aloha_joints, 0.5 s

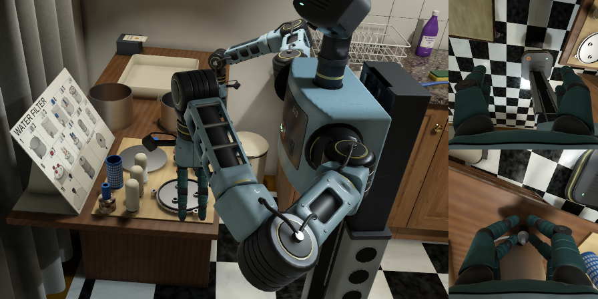R joints 78 112 -107 90 -85 62 53, 225 -639 850, 0 0 -100, -22 98 0, 10, tips 19 -13 131, 19 13 131, -19 16 132, -19 -16 132. L joints 88 55 -59 123 -74 115 -19, 361 197 1127, 0 0 -100, 0 -100 0, 112, tips 19 66 131, 19 -66 131, -19 -66 131, -19 66 131. Torso joints 715. Base. Camera 404 895 1681, -12 -83 -54, -99 10 7
[1.535, 0.962, -1.027, 2.151, -1.287, 2.007, -0.324, 1.00, 0.019, 0.066, 0.131, 0.019, -0.066, 0.131, -0.019, -0.066, 0.131, -0.019, 0.066, 0.131, 1.364, 1.962, -1.870, 1.568, -1.483, 1.078, 0.927, 0.09, 0.019, -0.013, 0.131, 0.019, 0.013, 0.131, -0.019, 0.016, 0.132, -0.019, -0.016, 0.132, 0.715, 0.000, 0.000, 0.000]

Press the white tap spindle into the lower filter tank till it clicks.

[1.534, 0.964, -1.026, 2.153, -1.287, 2.007, -0.324, 1.00, 0.019, 0.066, 0.131, 0.019, -0.066, 0.131, -0.019, -0.066, 0.131, -0.019, 0.066, 0.131, 1.361, 1.961, -1.866, 1.568, -1.483, 1.082, 0.927, 0.23, 0.019, -0.021, 0.131, 0.019, 0.021, 0.131, -0.019, -0.006, 0.119, -0.019, 0.007, 0.119, 0.715, 0.000, 0.000, 0.000]
